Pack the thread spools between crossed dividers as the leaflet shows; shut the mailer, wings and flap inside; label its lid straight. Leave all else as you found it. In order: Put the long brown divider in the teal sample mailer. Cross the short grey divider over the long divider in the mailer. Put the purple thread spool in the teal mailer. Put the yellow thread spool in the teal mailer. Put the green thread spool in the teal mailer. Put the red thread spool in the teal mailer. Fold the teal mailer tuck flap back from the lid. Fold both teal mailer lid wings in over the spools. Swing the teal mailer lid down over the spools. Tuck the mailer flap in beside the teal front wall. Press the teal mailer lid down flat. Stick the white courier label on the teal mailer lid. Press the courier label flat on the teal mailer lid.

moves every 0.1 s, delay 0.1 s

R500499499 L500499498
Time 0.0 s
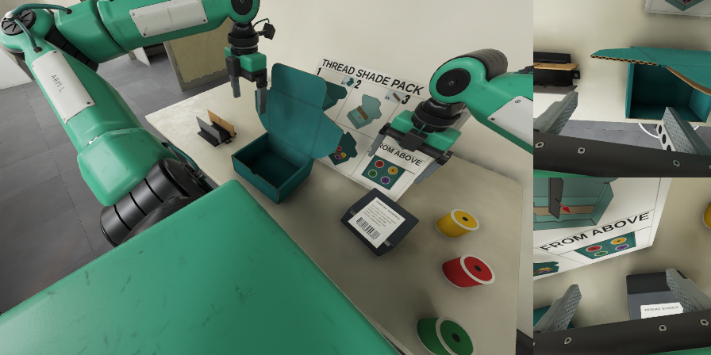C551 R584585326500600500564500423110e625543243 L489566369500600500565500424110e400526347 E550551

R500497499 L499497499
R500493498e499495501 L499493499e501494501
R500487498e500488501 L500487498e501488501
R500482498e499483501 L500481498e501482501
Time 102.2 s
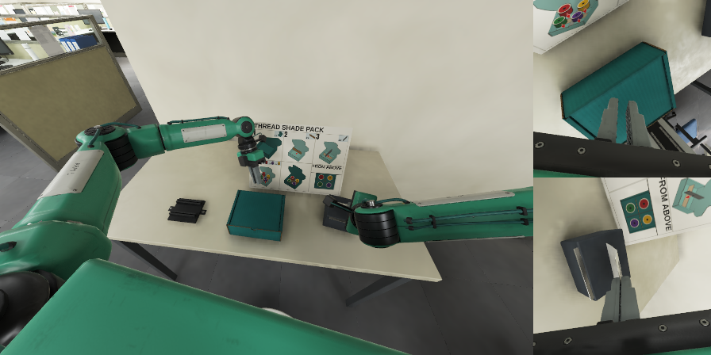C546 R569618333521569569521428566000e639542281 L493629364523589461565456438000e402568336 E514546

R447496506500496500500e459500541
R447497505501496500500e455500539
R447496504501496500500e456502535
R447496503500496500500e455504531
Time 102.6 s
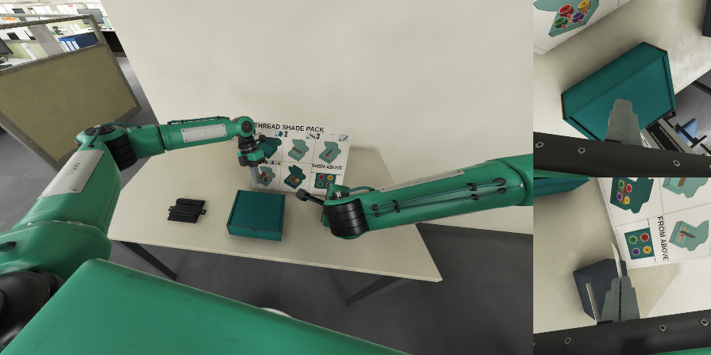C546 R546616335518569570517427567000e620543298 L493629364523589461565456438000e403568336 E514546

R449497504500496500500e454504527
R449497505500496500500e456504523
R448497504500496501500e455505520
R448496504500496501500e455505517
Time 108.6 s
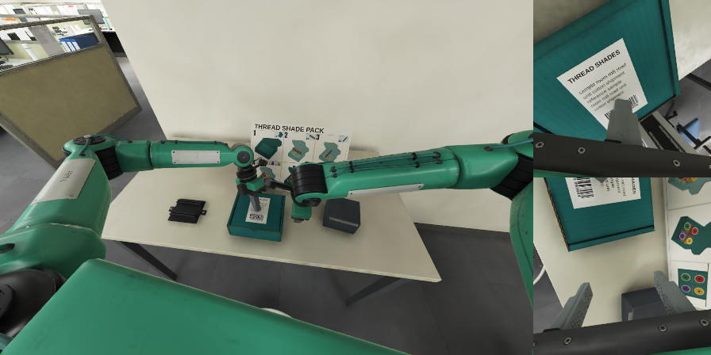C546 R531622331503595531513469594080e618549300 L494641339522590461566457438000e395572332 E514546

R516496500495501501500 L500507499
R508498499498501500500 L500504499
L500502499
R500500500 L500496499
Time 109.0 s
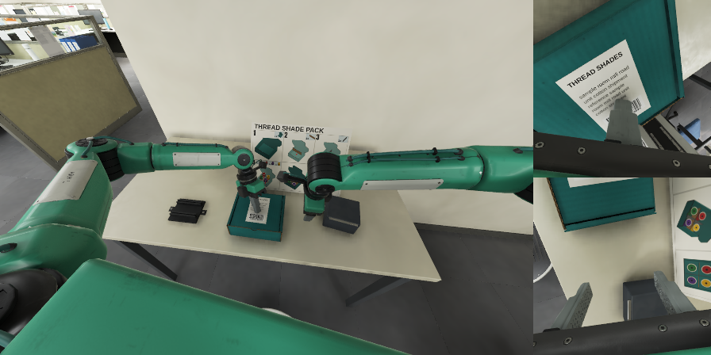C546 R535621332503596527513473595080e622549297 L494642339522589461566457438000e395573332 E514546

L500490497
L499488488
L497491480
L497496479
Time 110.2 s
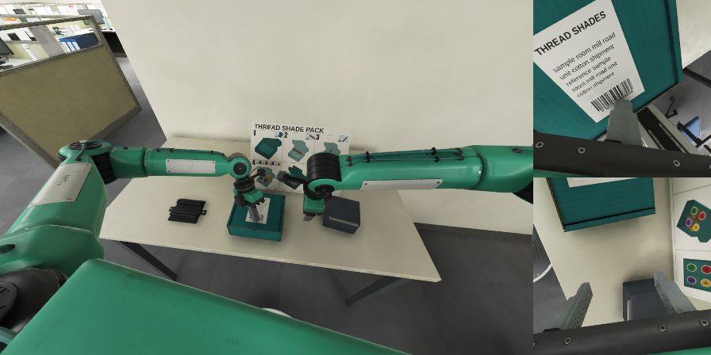C546 R535621332503596527513473595080e622549297 L492642330522589461566457438000e392574330 E514546

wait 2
L500491499e500494502
L498479500e497489501
L491471503e491486497
L480470507e485485492
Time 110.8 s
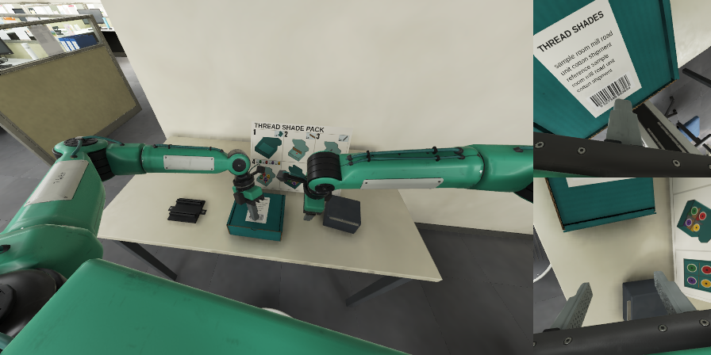C546 R535620332503596527513473595080e622548297 L491636330522589461566457438000e389569329 E514546

L467473513e475485485
L458477518500500500540
L455478520500500500540
L457479519499500500540
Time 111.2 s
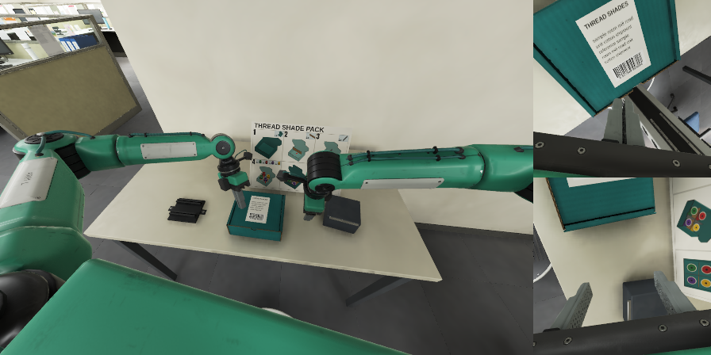C546 R535620332503596527513473595080e622548297 L476625336523590462566457438023e377563320 E514546

L462482516500500500540
L470485513500500501527
L479489508500500501500
L488493504
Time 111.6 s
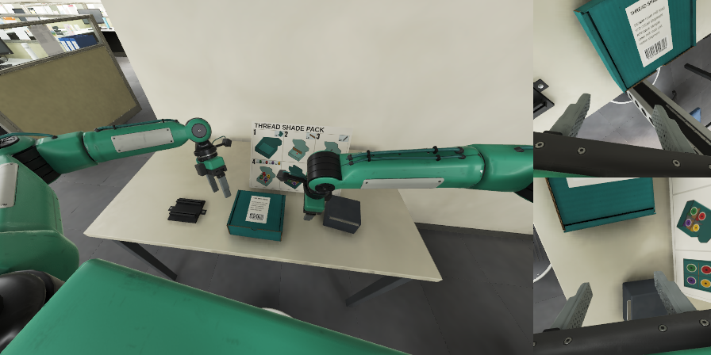C546 R535620332503596527513473595080e623548297 L462618343523589461566456438080e371561314 E514546

L495497502
L499499500
hold
hold
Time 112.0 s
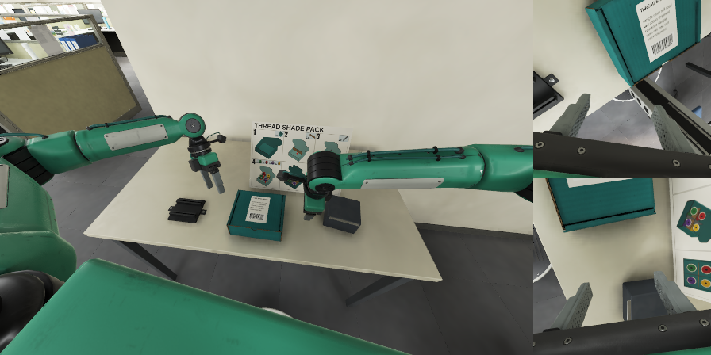C546 R535620332503596527513473595080e622548297 L458617344522589461566457438080e370561313 E514546

hold
hold
L502499499
hold
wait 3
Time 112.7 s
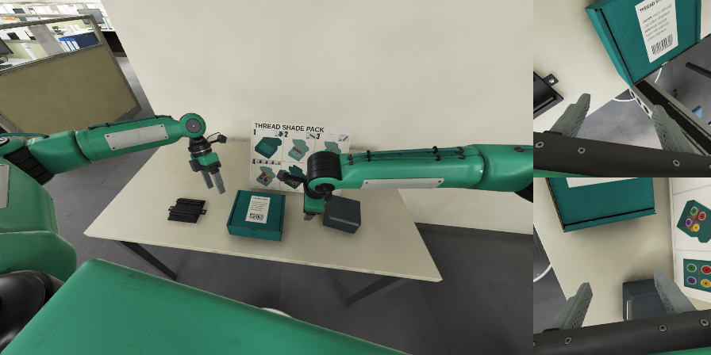C546 R535620332503596527513473595080e622548297 L459617344522589461566457438080e370561313 E514546

hold
hold
hold
hold
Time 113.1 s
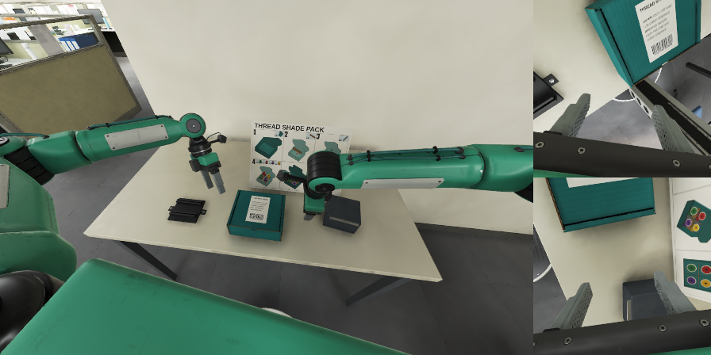C546 R535620332503596527513473595080e622548297 L459617344522589461566457438080e370561313 E514546

hold
hold
hold
hold
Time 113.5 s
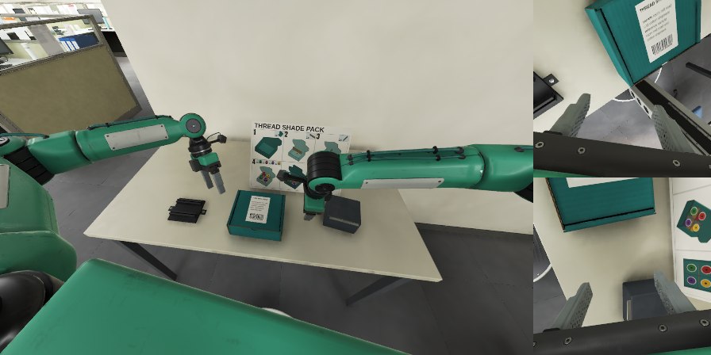C546 R535620332503596527513473595080e622548297 L459617344522589461566457438080e370561313 E514546

done
